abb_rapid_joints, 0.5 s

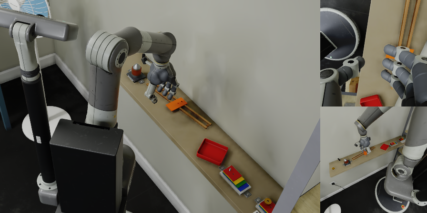R joints 17 -1 -4 126 -18 61 -1, 424 -147 995, 4 -4 -100, 81 -59 5, 36, tips 0 -30 176, 30 29 178, 0 29 178, -30 28 178. Torso joints 690. Base. Camera -862 -267 2268, 69 6 -72, 17 -98 8
MoveAbsJ [16.9,-0.9,-4.2,125.7,-18.1,61.3,-0.7], vmax, fine, tool0;
g_MoveTo 35.7;
Set_thumb [0.0,-30.4,175.9];
Set_index [30.3,28.6,177.7];
Set_middle [0.0,28.6,177.9];
Set_ring [-30.3,28.3,177.6];
Set_torso [690.1];
Set_base [0.0,0.0,0.0];

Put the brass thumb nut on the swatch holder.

MoveAbsJ [10.0,8.7,2.6,114.3,-18.4,64.5,-15.9], vmax, fine, tool0;
g_MoveTo 35.4;
Set_thumb [0.0,-30.3,175.9];
Set_index [30.3,28.9,177.6];
Set_middle [0.0,28.6,177.2];
Set_ring [-30.3,28.5,177.2];
